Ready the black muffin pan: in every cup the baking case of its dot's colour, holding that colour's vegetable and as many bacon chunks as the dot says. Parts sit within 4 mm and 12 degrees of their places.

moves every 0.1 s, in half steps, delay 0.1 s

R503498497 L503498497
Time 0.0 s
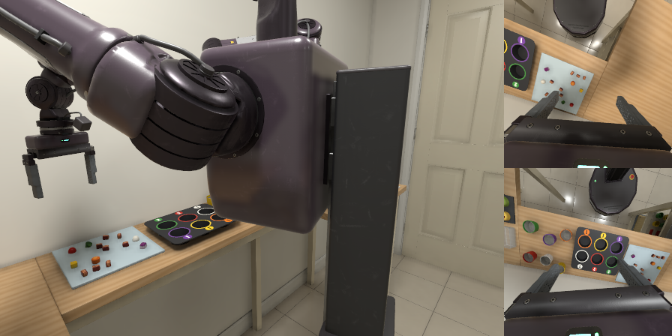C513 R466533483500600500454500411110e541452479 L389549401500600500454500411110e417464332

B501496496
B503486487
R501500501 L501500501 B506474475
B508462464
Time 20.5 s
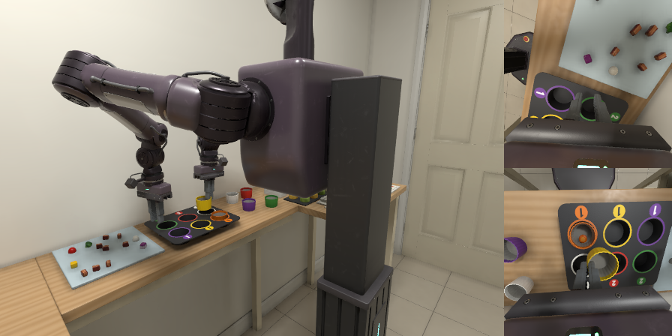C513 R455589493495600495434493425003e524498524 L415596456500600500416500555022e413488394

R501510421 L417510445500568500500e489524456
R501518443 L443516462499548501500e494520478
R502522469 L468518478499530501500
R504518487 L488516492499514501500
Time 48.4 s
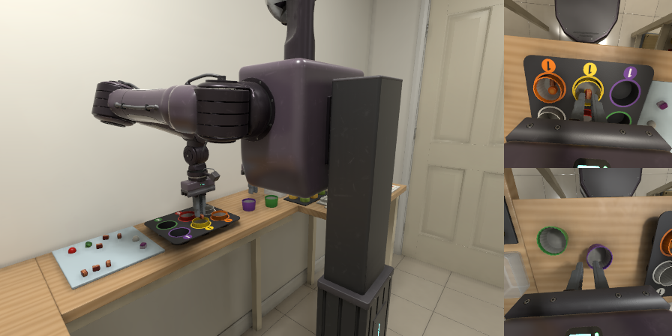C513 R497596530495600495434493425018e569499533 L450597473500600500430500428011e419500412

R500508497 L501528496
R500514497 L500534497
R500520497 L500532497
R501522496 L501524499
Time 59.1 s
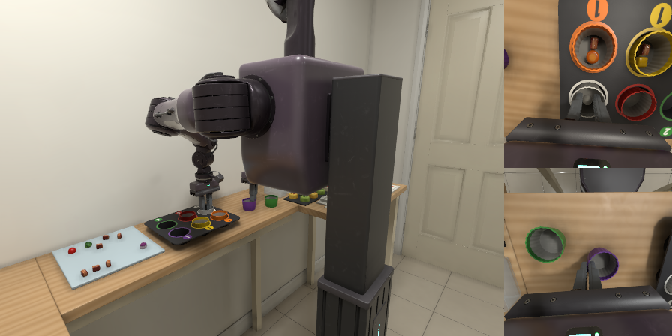C513 R497604530496600495435493425003e566501533 L450606503500600500430500428021e439509435

R498452493 L501450493
R491448486 L494456492500504500500
R481450474 L486468486500510500500
R461460451 L467482471500524500500e477476481
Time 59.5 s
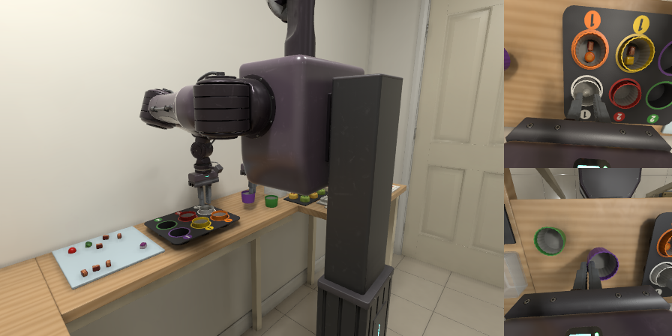C513 R495594528495600495435493425003e568499533 L449597502500600500429500430021e437504433

R445474431 L442494453500538500500e464474465
R434486418e424492499 L422500434500554500500
R430494411e411494492 L410500423500564500500
R429498410e409498488 L405498417500568500500
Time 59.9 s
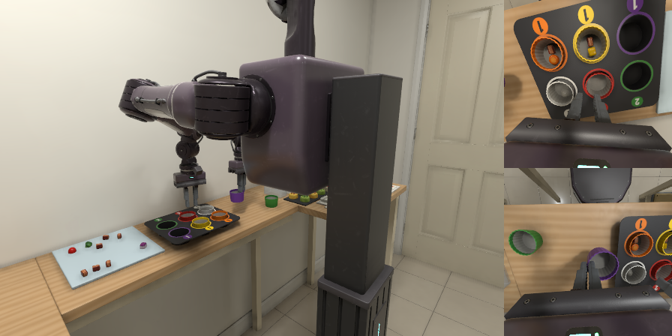C513 R483590514496600495435493425003e556496533 L435596492500600500410500457021e428498425

R430500411 L405498417500570500500
R431498413 L406496419500572500500
R430500414 L406498419500570500500
R429498413e406506457 L405498417500570500500e473494438
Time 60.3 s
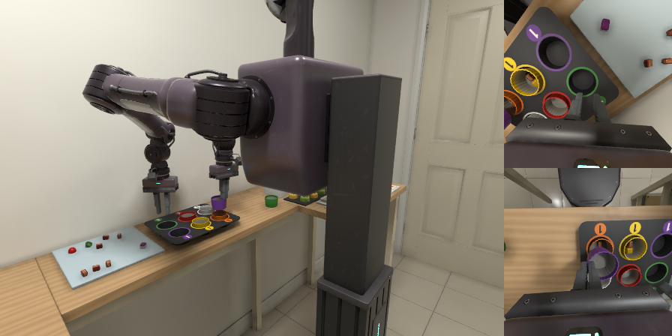C513 R467590495496600495435493425003e536497529 L414596474500600500400500509021e418492409

R430498411500498500500e407502450 L405500417500570500500e476506438
R431498413e412506444 L405500417500570500500e479514438
R432500415e418510438 L406500419499570501500e483520445
R437504421500498503500e428510437 L415502427499566501500e488520455
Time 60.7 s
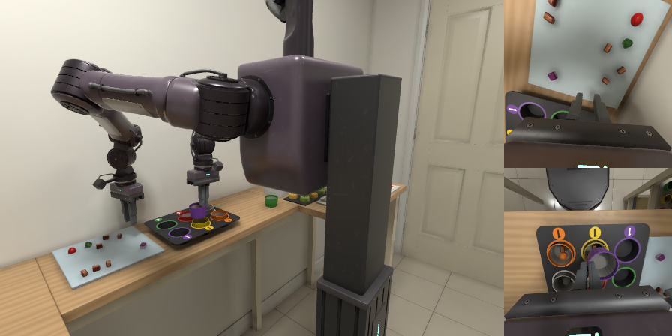C513 R451590476496600495435494424003e515498518 L392596456501600500418500558021e412492393

R446510432 L428508437500558500500e492520470
R464516454500502503500 L449514455500540500500e495520485
R481520474 L473518474499524501500
R494518489500502500500 L491514492500512503500
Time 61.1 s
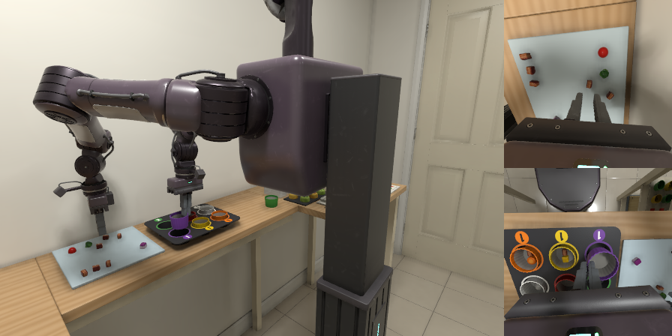C513 R440593462495600495435493424003e502500506 L378599444501600500445500583021e410496385

R501512499500502500500 L501512499
hold
L503500500
L503498500500500500500
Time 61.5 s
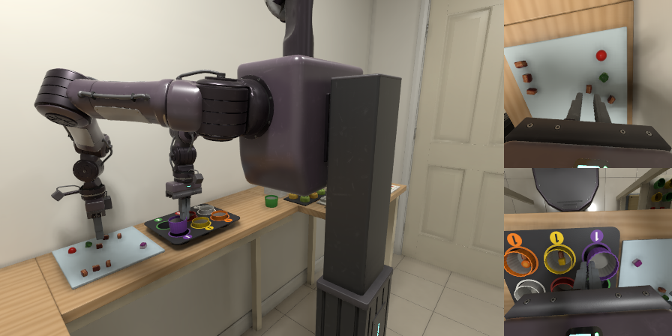C513 R439595462496600495434493425003e501502504 L377601443500600500448500585021e410497385

L503498500
hold
hold
R504498501 L504496501
R506498503 L507496504
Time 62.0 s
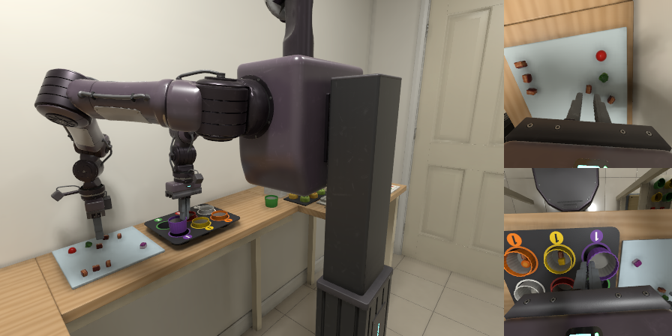C513 R439595462496600495434493425003e501502504 L377601443500600500448500585021e410497385

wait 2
L503498500
hold
R503500500
R503506503 L503502500
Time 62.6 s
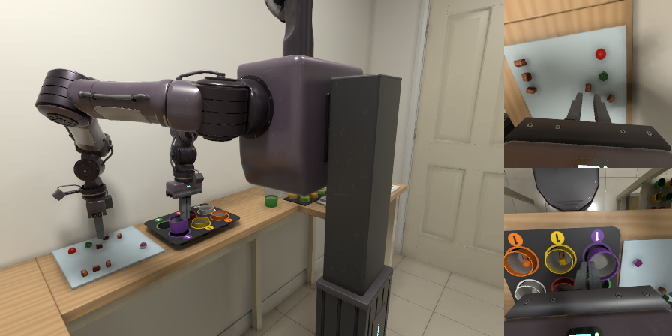C513 R439595462496600495434493425003e501502504 L377601444500600500448500585021e410497385

R503516503 L503506500
R501524501 L501512499
R501530501 L501518499500500500497
R503528500 L503522497
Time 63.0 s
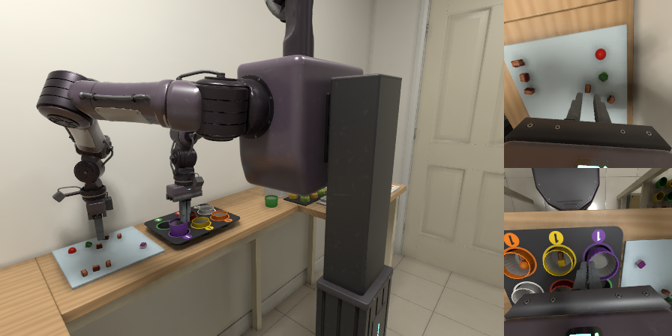C513 R439599462496600495434493425003e501504504 L377603444500600500448500585021e410498386

R503522500499500501511 L503522497
R503514500 L501516499
R504508501 L503510500499500501497
hold
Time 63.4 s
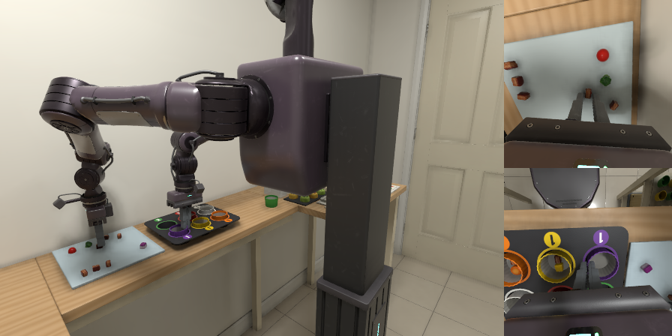C513 R439604462495600495434493425003e501507504 L377608444501600500448500585018e410501387

L503500500500500500497
R503500500
L504498498501500501497
hold
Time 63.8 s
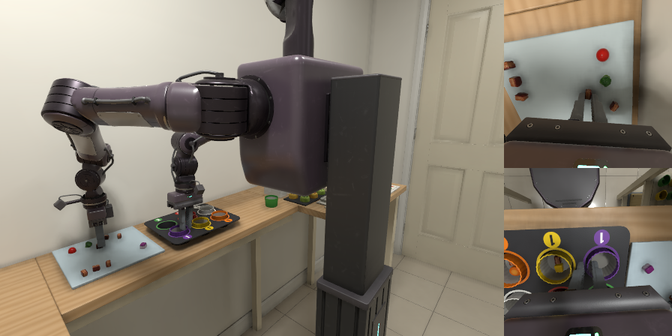C513 R439604463495600495434493425014e501508504 L377608444500600500448500585012e410501387

R503498500 L503498500500500500500
L503498500500500500496
L504498498500500500509
hold
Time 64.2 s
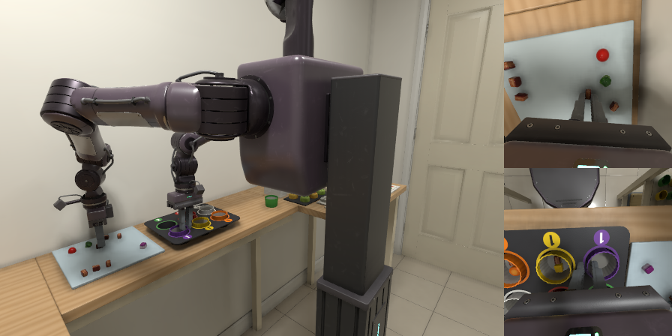C513 R439604463495600495434493425014e500508504 L377608444500600500448500585010e410501387

L503498500500500500497
hold
R503494500 L503494500
R503484500 L504486498500500500509
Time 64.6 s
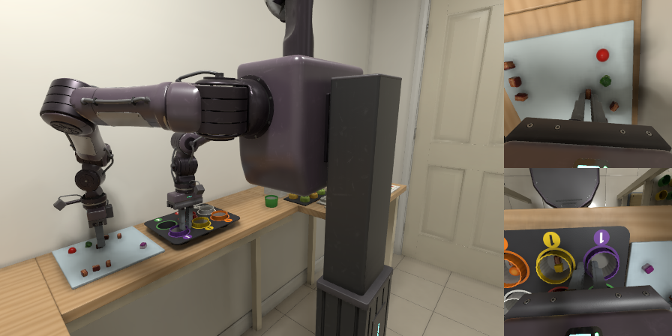C513 R439604463495600495434493425014e500508504 L377608444500600500448500585011e410501387

R503470500 L506474500
R504458498e499474501 L509462503500496500497
R506456503500500500504 L519454512500488500500
R512464508500498500500 L536450526500476500509
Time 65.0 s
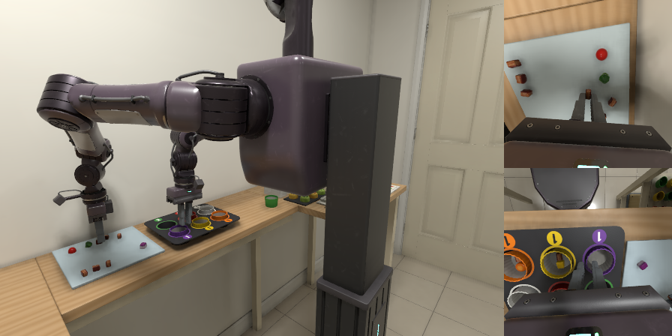C513 R439599462495600495434493425014e501504504 L377603444500600500447500585010e410499385

R525476521500496500500 L553456540497464500500
R543490539500494500500 L568468554497454500500e507494537
R565498562 L578482560500450500500e507504539
R585498579 L579490562500448500500e508512544
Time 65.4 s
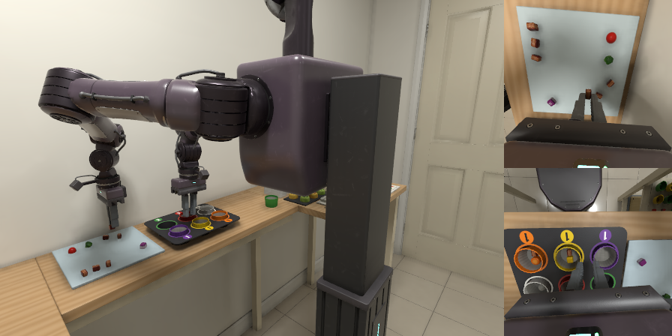C513 R444593467495600495436493423018e506501510 L387595452500600500427500568011e411496388

R595498585500502500500 L579496559500446500500e510516548
R598500588500504500500 L578498560500446500500e514514555
R598500588500504500500 L578500560501446499500e518504559
R598500588501504499500 L578500560501444499500e523502563
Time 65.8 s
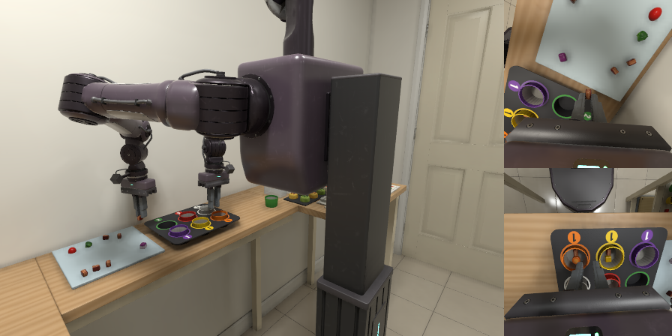C513 R466594488495600495435492424018e533499528 L406594468500600500404500529011e414498400

R597498590500506497500 L578498560500444500500e527494564
R597500590499506499500 L578500558500446500500e531500566
R597498590500504500500 L576498559500446500500e537502568
R598498588501504499500 L576496559500444500500e540506566
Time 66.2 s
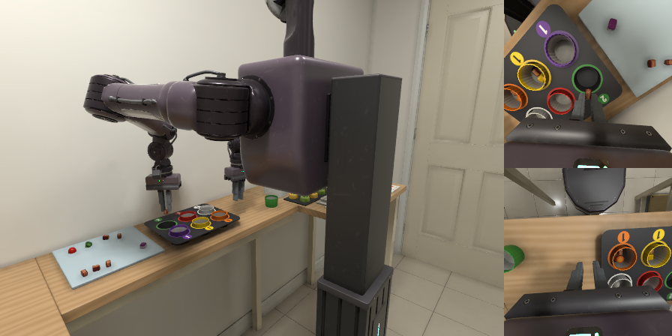C513 R485593505495600494433492426018e553498533 L421594479500600500400500493011e418497410

R595498588e604502492 L578498558500446500500e544504564
R595500585500502500500e599504484 L575498558500446500500e551504565
R591498584 L571498556501448501500e555512564
R587504577501502499500 L566506549501452501500e548524554
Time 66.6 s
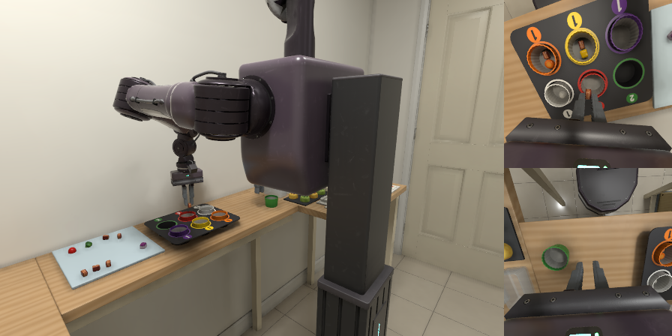C513 R508593527494600494431492428018e584499529 L440593495500600499414500449011e431499428

R568504562 L553508540501462499500e543522544
R543506539 L533510523501474499500e533518529
R522508518 L516512510500486500500
R506506506 L504508501500494500500
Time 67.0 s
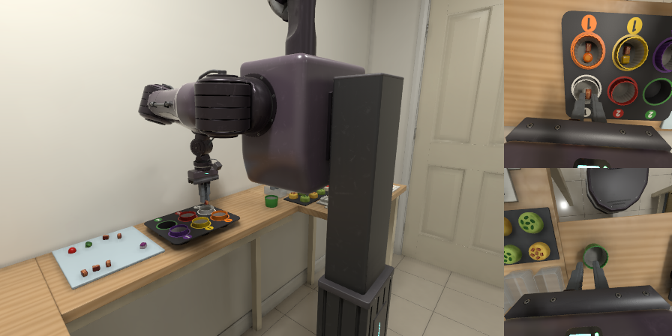C513 R521595539495600495431492428018e592500526 L450595502500600500428500430011e437502433

R501504499
L501500496
hold
hold
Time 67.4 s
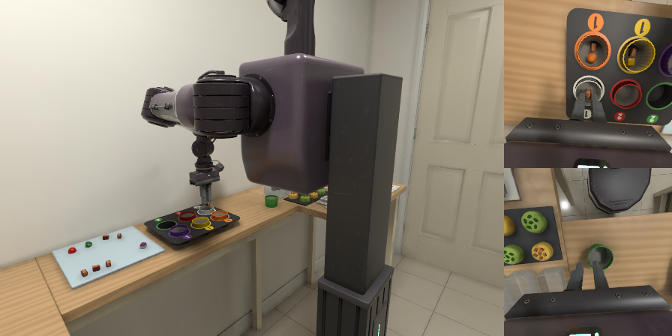C513 R522596540495600495431493428018e592500526 L450597503500600500430500428011e438503434

hold
hold
hold
R498496496 L497498494
R497496494 L497498492
